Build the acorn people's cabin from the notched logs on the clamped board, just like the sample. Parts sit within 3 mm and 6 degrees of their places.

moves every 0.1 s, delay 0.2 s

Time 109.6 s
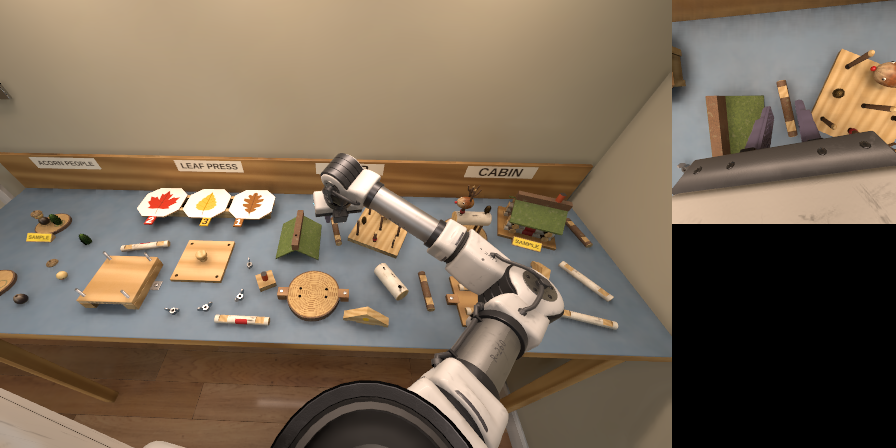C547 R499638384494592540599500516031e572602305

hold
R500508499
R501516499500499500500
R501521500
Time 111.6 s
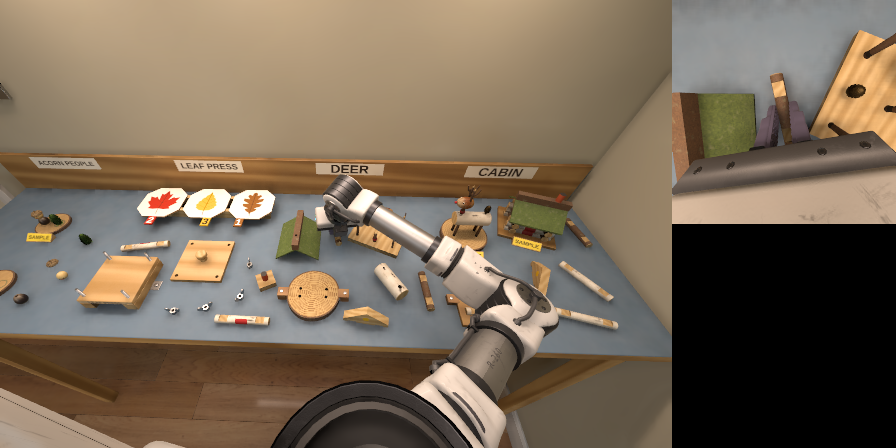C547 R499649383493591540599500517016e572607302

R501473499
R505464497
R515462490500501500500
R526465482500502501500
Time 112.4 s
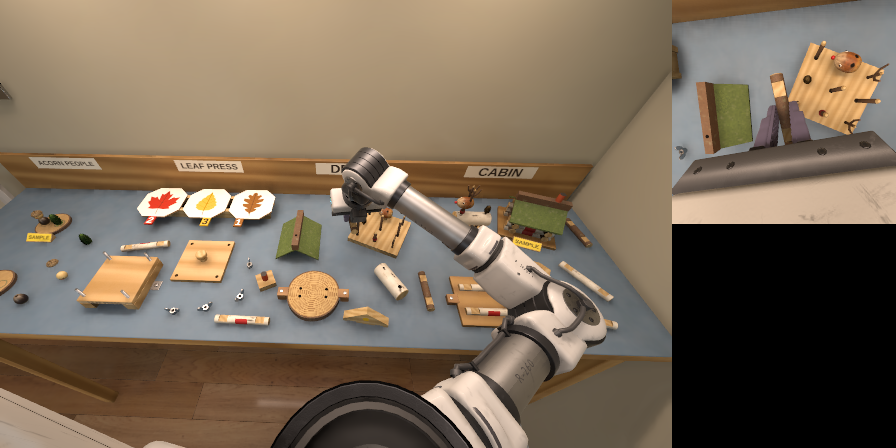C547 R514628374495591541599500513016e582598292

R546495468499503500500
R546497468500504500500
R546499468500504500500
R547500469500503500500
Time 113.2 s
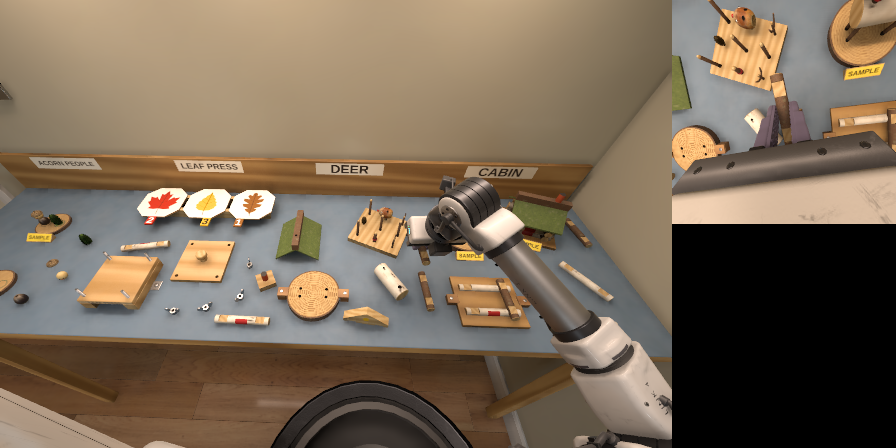C547 R552626348498591541600500504016e593603249

R545514469500503499500e489516452
R541520471499503500500e488513456
R533526477499503500500e487514465
R523528485
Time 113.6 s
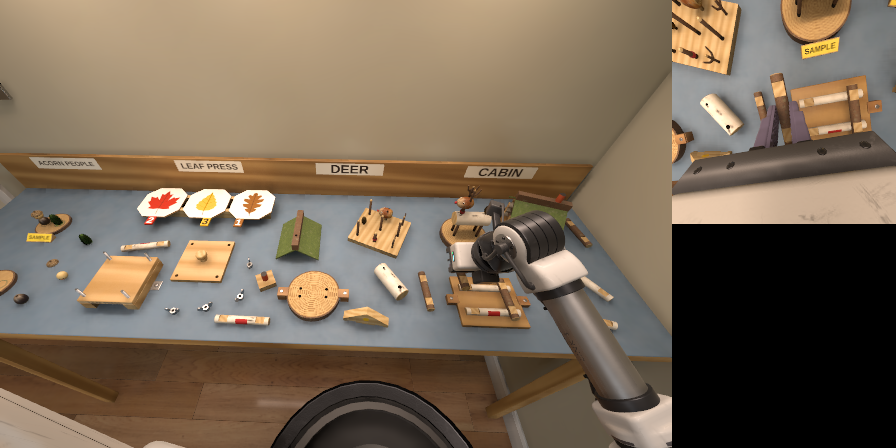C547 R568630337500591541600500500016e591608233

R511524493
R504517497
R501509499
hold
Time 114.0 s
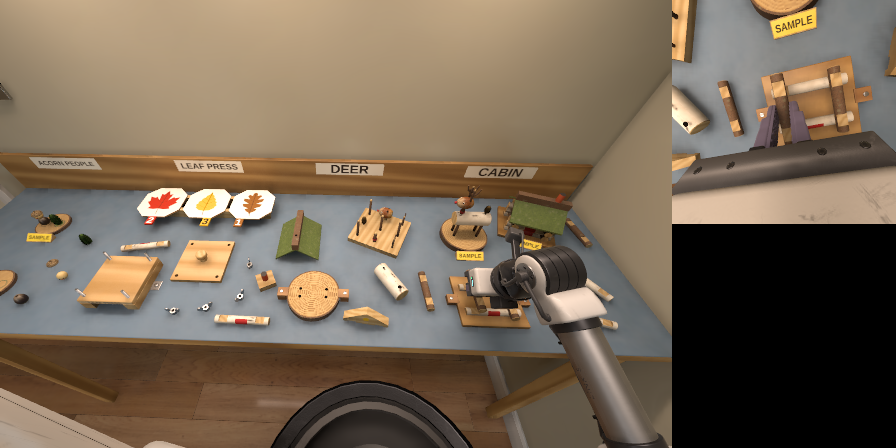C547 R576640331501591540600500498016e586613222

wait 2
R499501500
R500502500
R500504500501500500500
R500505500
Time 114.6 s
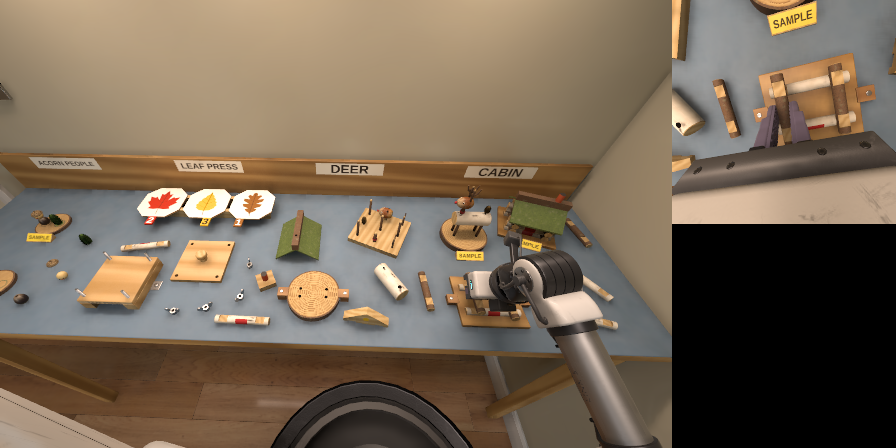C547 R576642331501592540600500498016e585614222

R500506500
R500505500
R500505499
R500505499
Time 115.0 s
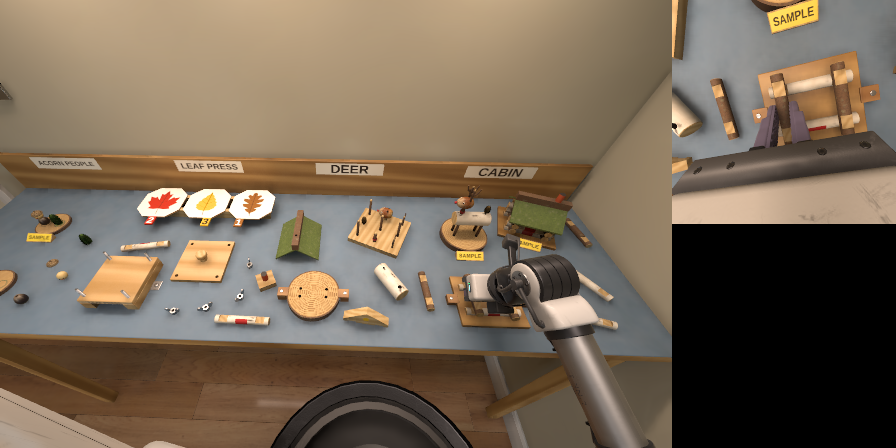C547 R576644331501591541600500498016e584616221

R500505500
R500505500
R500504500500500500510
hold
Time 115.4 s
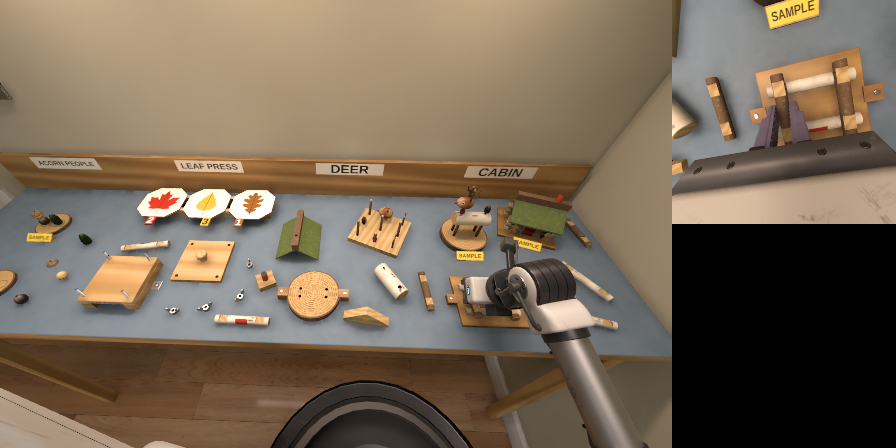C547 R576646331501591541600500498016e583617220

hold
hold
hold
hold
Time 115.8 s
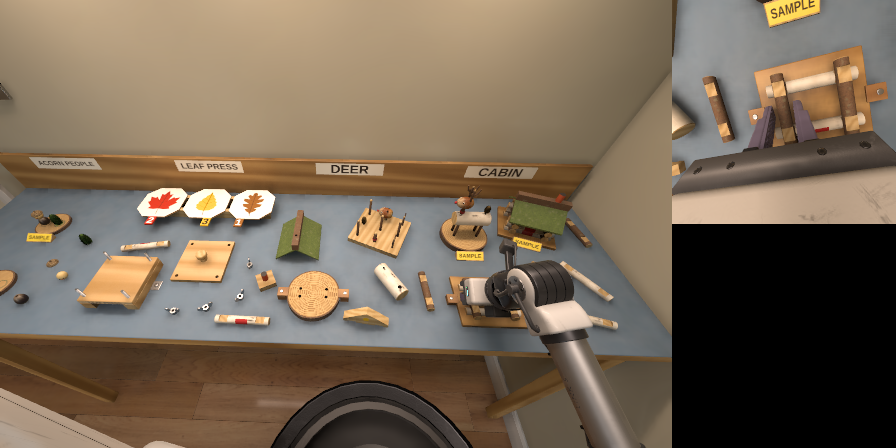C547 R576647331501591541600500498026e583617220

R500493500
R498486501
R489478502
R477476504500498500505
R462479508500495500500
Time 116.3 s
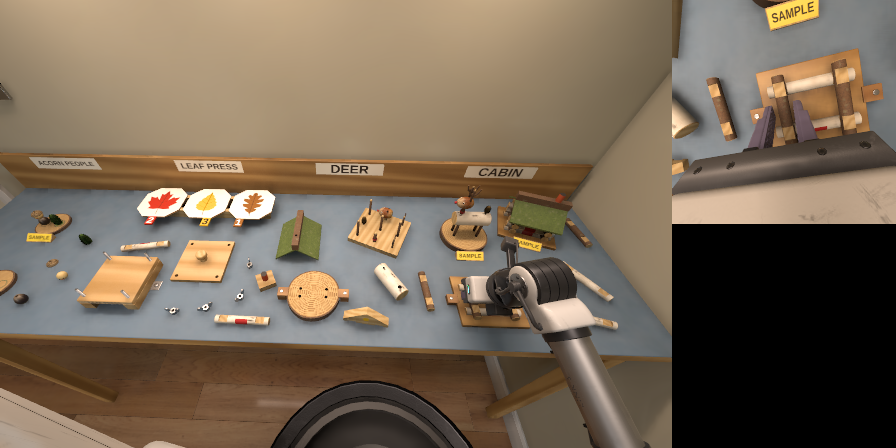C547 R576644331501591541600500498026e584616221

R450486510500493500500
R444492511500489500500e507500530
R443496511500486500500
R442498511500485501500
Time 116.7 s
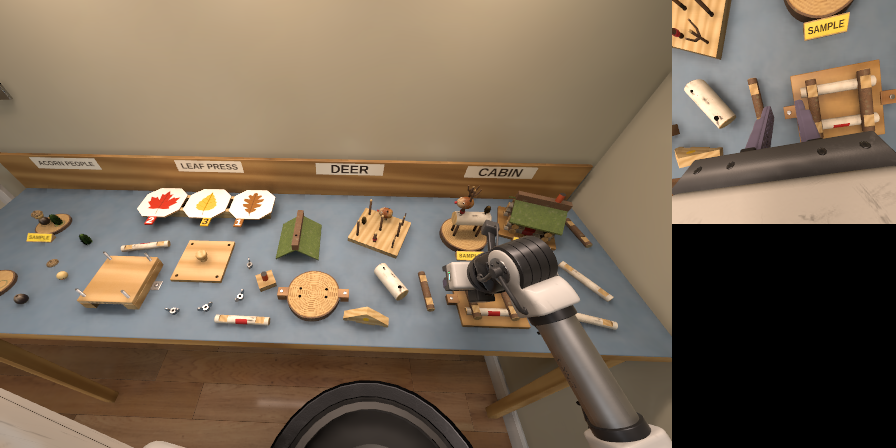C547 R559635334498591541600500505031e589612231

R442500511500484501500
R442500511500484500500
R442500511501484500500
R441500511501484501500e495501550
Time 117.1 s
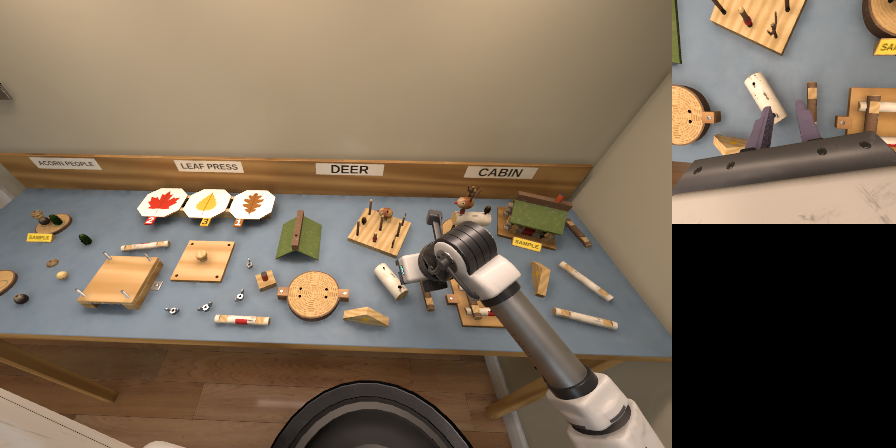C547 R535635338489591540596500527031e590611248

R442500511500484501500e492502552
R442500512500484500500e489500555
R442500511501484500500e485498555
R442500511501484501500e482497553
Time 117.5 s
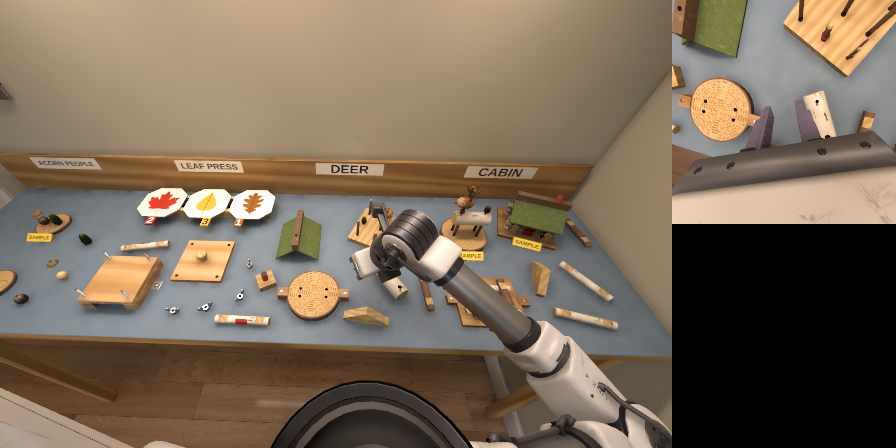C547 R514635342481591537589500546031e589611264

R443499511500485501500e478497553
R443499511500485501500e474496552
R442500511500484500500e470496551
R442500511501484500500
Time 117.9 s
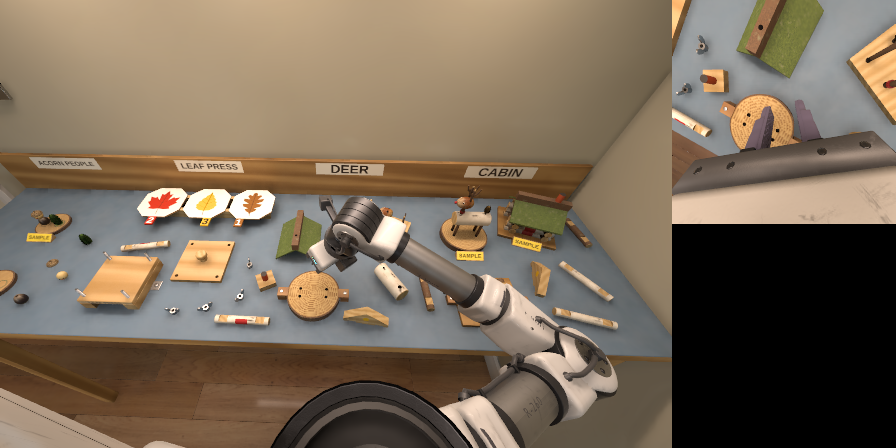C547 R490635347473591532577500564031e581610287

R443500510501484501500
R443500510500484501500
R443500511500484501500
R443500511501485501500
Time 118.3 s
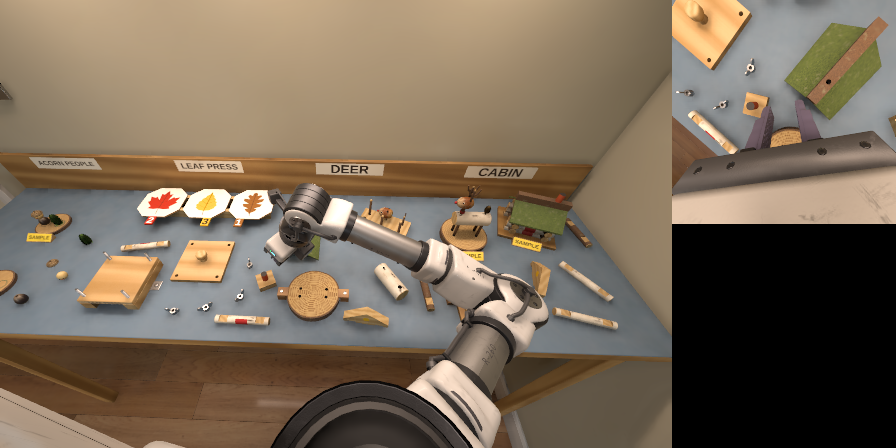C547 R467635351467591525560500580031e568607307

R443499511501485501500
R444499510500485500500e453496529
R444500511500484500500
R444501511501484501500
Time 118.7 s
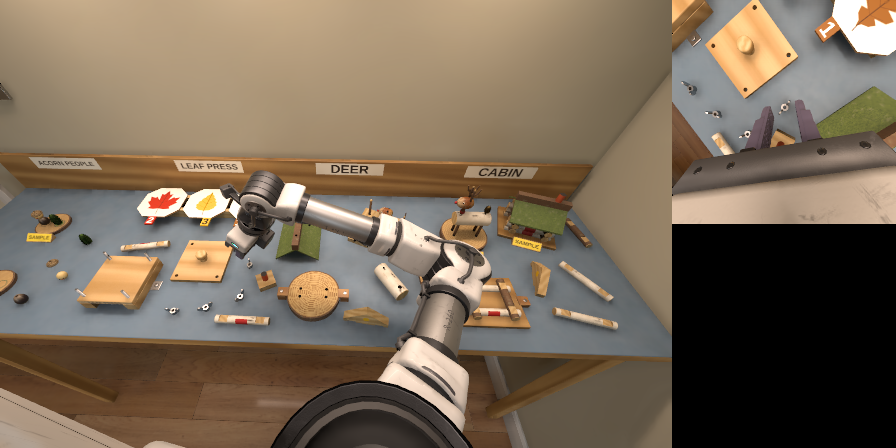C547 R443635355461591517541500591031e550604322

R444500511501485501500
R444500510500485501500
R444500511500485501500
R444499511501485501500
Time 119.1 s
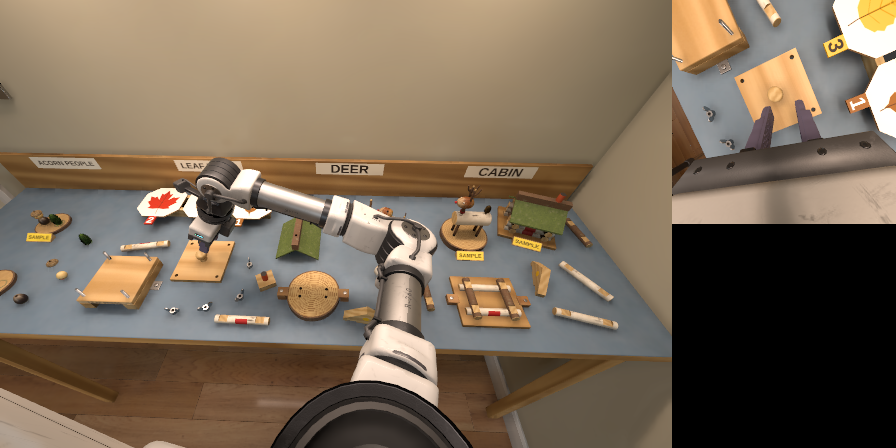C547 R416635360458591507517500599031e523600333

R445500511501485501500
R445501511500487501500
R446503511500489500500
R451505510501493500500
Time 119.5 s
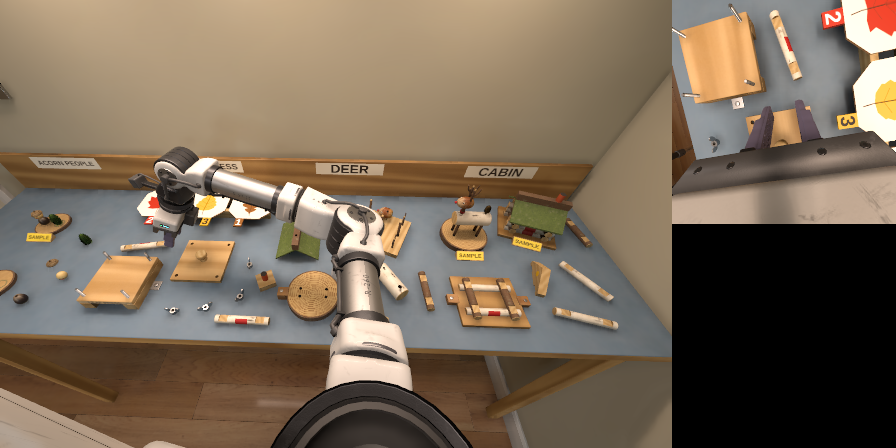C547 R393635364457590497495500600031e499596336

R459507508501496501500
R473508507501498501500
R485508505
R495505503
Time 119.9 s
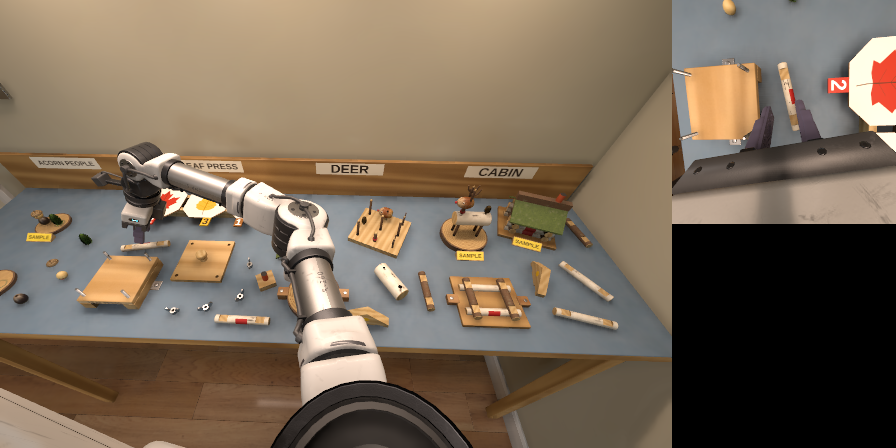C547 R375636367457590493485500599031e482593333

R499503501
hold
hold
R501507500
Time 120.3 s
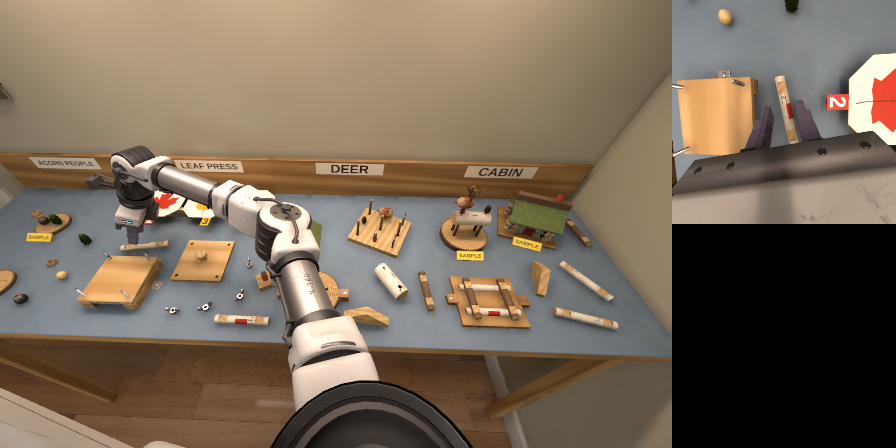C547 R371639368457590493484500599031e477593332

R502515500
R502521500
R502521501500499500500
R501516501
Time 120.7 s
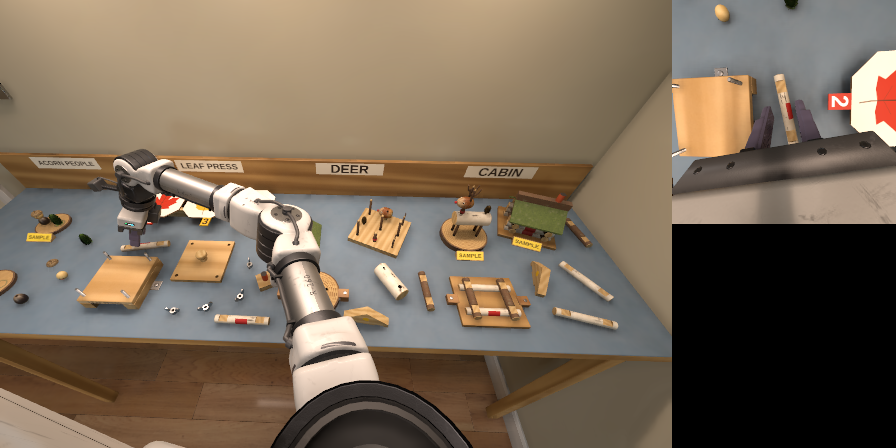C547 R372643368457590493485500599031e478595331

R500511500
R500506500
hold
hold
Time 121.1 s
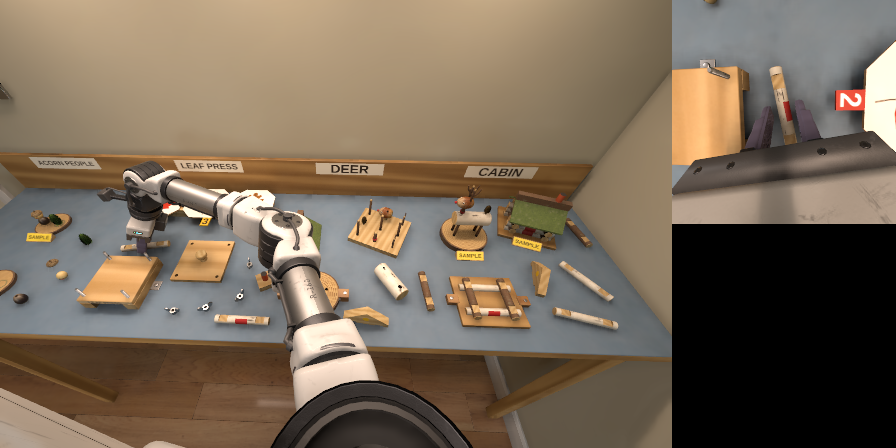C547 R372649368457590493484500599031e478598331

R500499500500500500478
hold
hold
hold
hold
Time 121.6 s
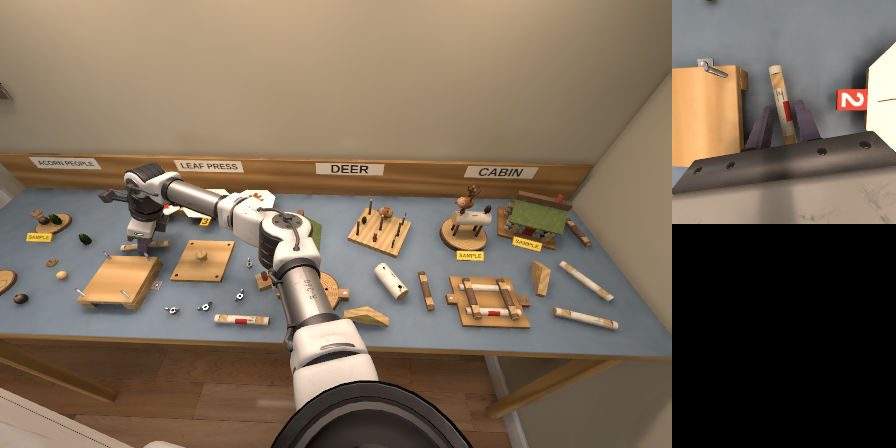C547 R372649368457590493484500599025e478598331

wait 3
R500494500
R503487499500501500500
R514478497500503500500e519498506
R527474495500505500500
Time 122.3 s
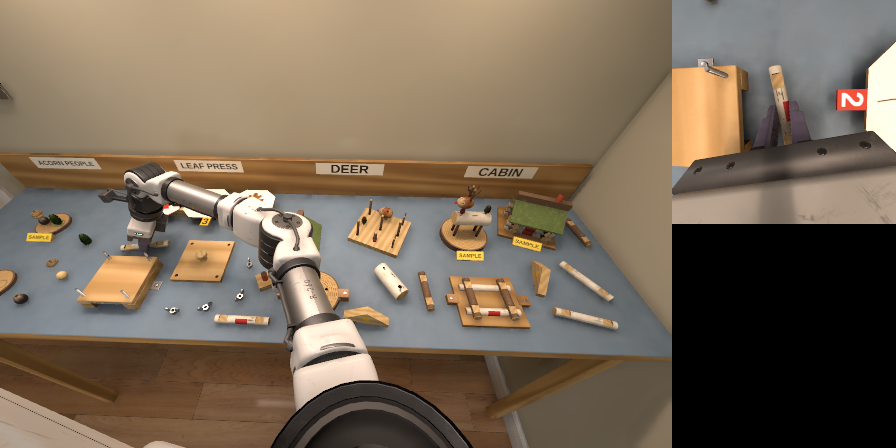C547 R372648368457590493484500599016e478597331

R539475492499509500500
R547480490499514500500
R552485488499519500500
R554489488499523500500
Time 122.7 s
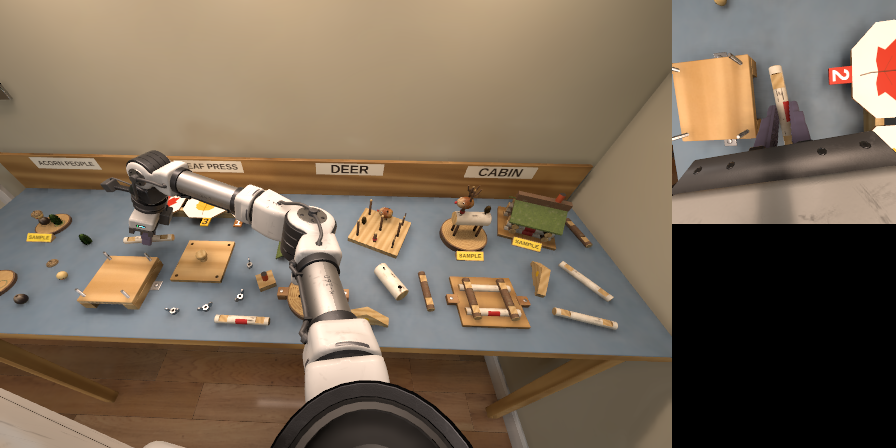C547 R382639366456590497491500600016e490597334

R554491488499526499500
R555493488499527499500e551505493
R555494488500527499500
R556495488500528500500
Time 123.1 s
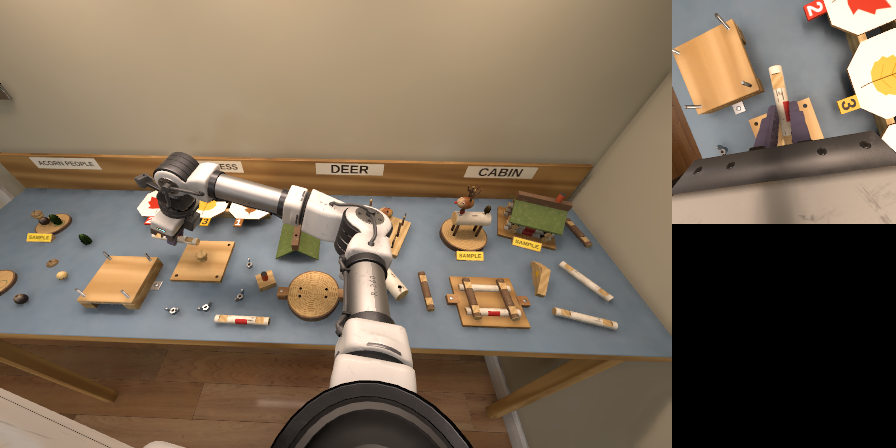C547 R404633361457590510523500597016e515598335

R556496487499528500500
R557497487499528499500
R557498488499528499500
R558498488499528499500e536506481
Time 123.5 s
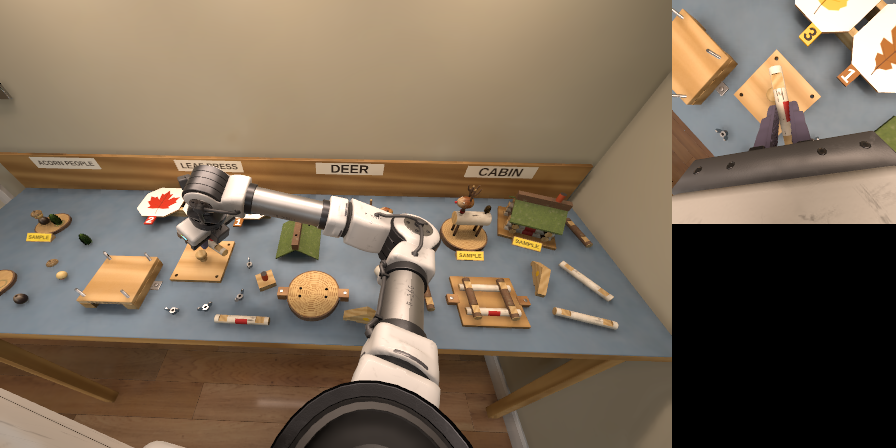C547 R427631356464590526558500581016e535599330

R558498488499529500500e534508479
R558498488500529500500e531505478
R558499487500529499500e532501478
R558499487499529499500e536484478
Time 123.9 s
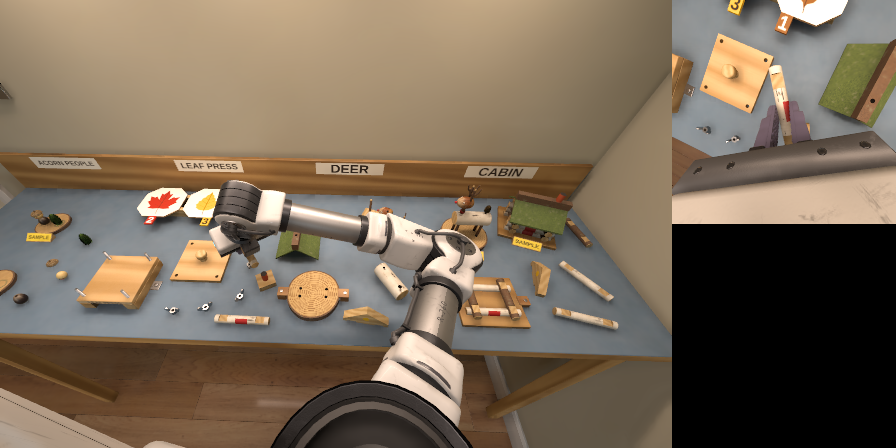C547 R453629351478590538588501548016e554602320

R559500488499529499500e538467477
R559499488499529499500e539461474
R559500487499529500500e537464469
R559500487499529500500e534464466
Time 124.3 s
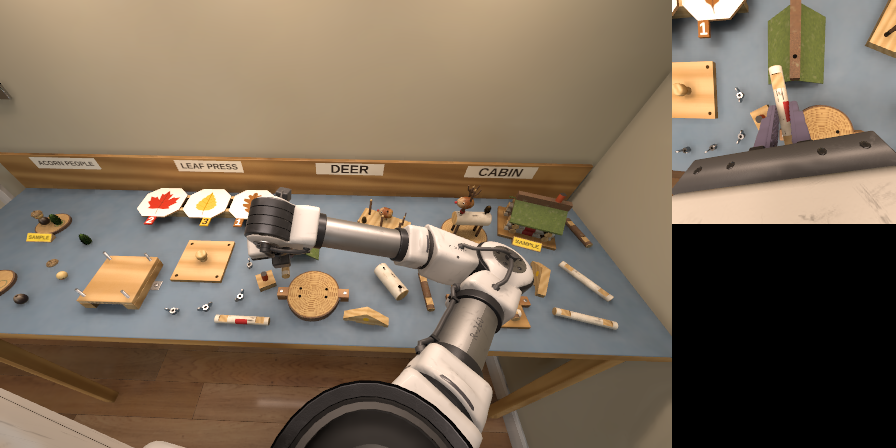C547 R474629346493590543599501514016e566596313

R559500488500529500500e531471463
R559500488500529499500e528470462
R559501487499529499500e524478460
R559500488499529500500e522476457
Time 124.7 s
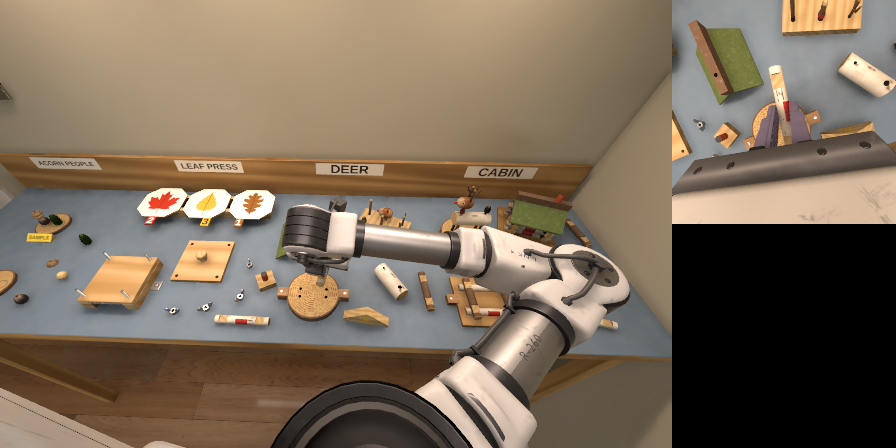C547 R502629341513590542595501468016e583579295

R558501487500528500500e518477456
R558500487500528499500
R558502487500528500500
R558502488500529500500e510489459
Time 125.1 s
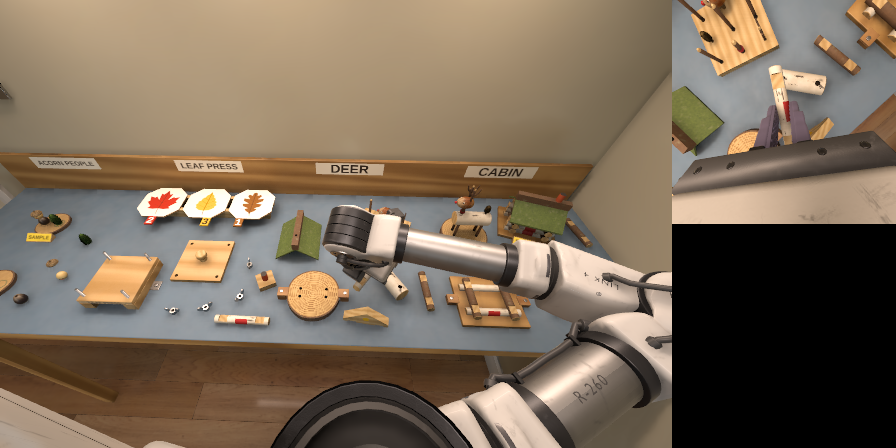C547 R526629336529590532574500433016e591571276

R558502488500528500500e505479462
R557502487500528499500e504484465
R556504487500527500500
R556505488500526500500
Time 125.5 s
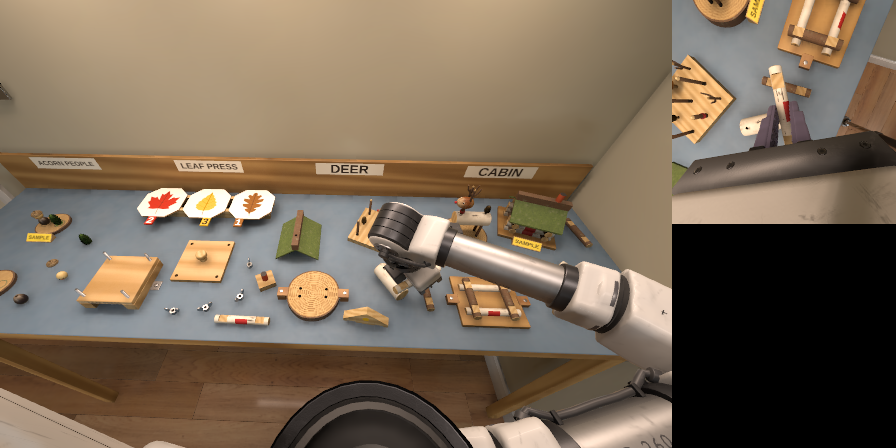C547 R550630331539590518541500409016e595566260

R556506488499522500500
R554508488500518499500
R547512489500512499500
R538514492500507500500
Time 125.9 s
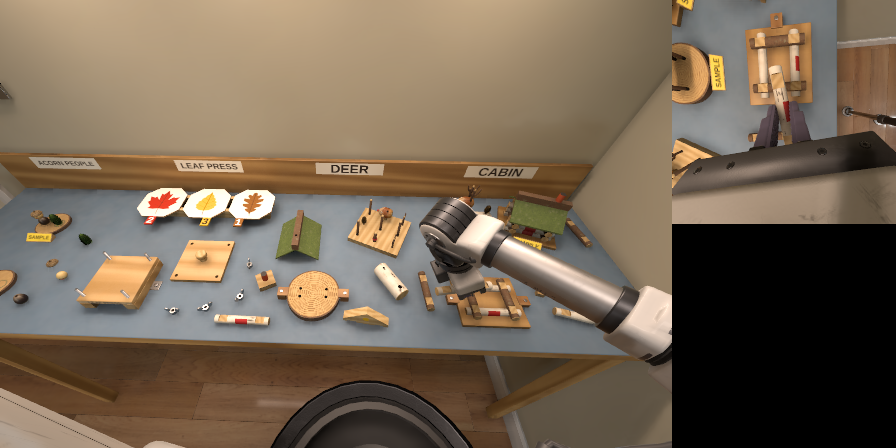C547 R573632326543590503507500400016e596567247

R524514495500503500500
R512512497
R504507499
hold
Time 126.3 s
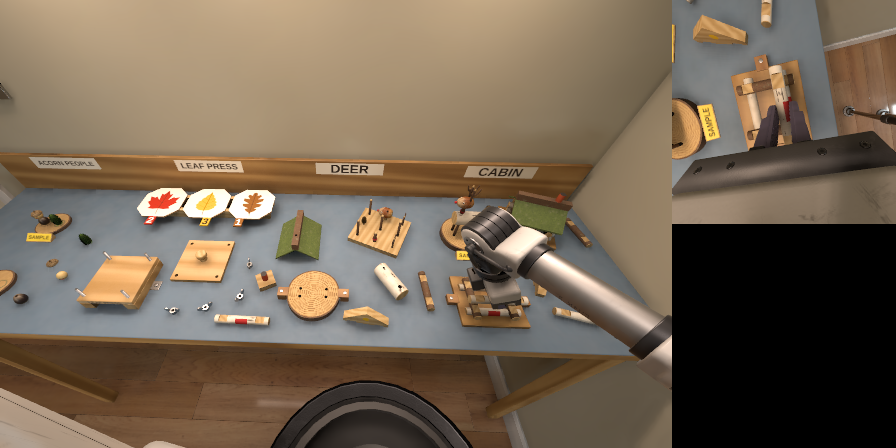C547 R586638323543590499498500400016e596570241

hold
hold
R499501500
R500503500
R500505499
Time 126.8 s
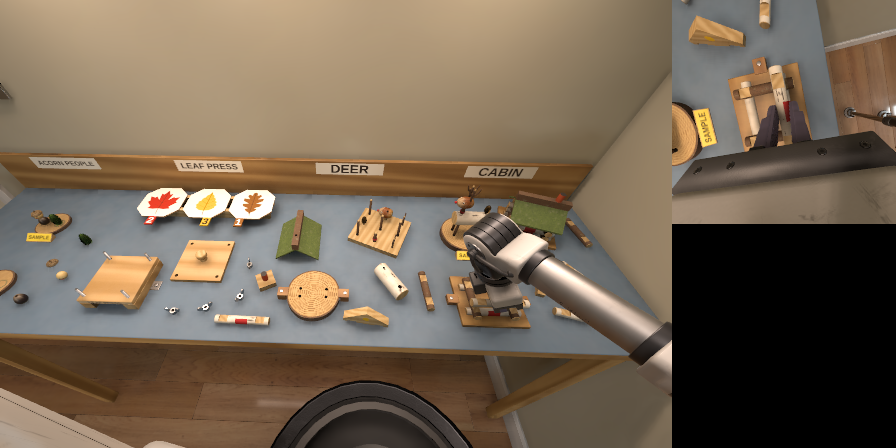C547 R587639323543590499498500400016e596570241

R500505499
R500505499
R500506500
R500506500
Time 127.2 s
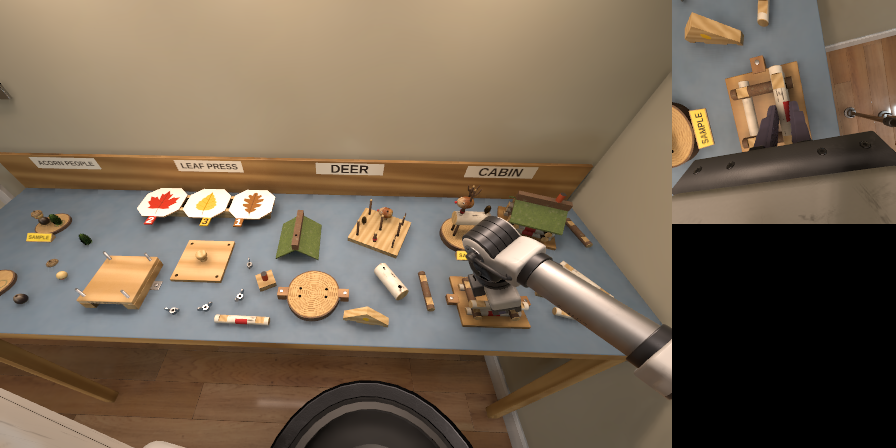C547 R587641322543590499498500400016e596571241

R500506500
R500505500
R500504500
R500503500500500500510
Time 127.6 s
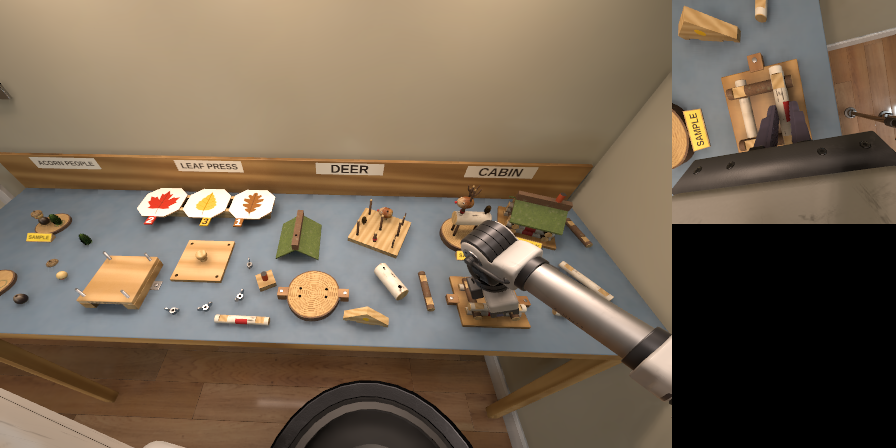C547 R587643322543590499498500400016e596572241

hold
hold
hold
hold
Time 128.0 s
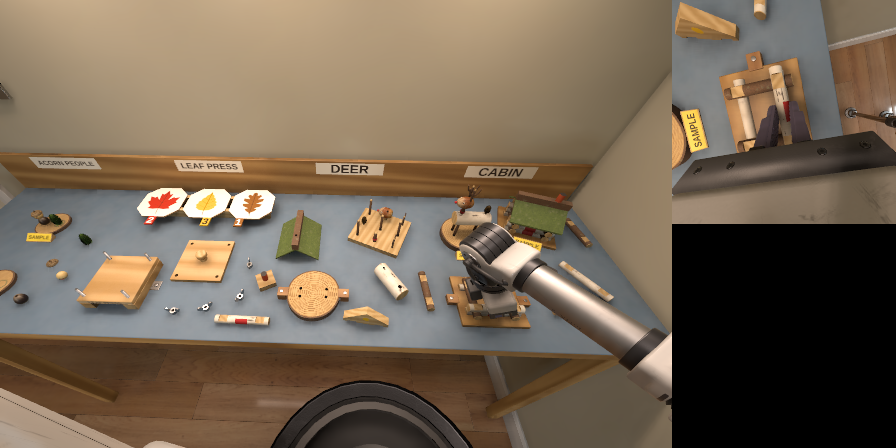C547 R587644322543590499498500400016e596573241

hold
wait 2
R500493500
R501486500
R507481500500501500500
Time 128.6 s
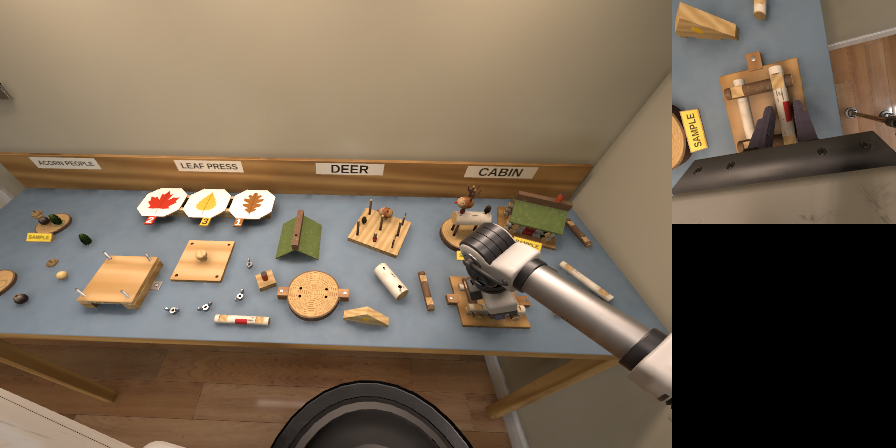C547 R587644322543590499498500400026e596573241

R516480499500502500505
R531484498500505500500
R545490497500507500500
R554496497500509501500
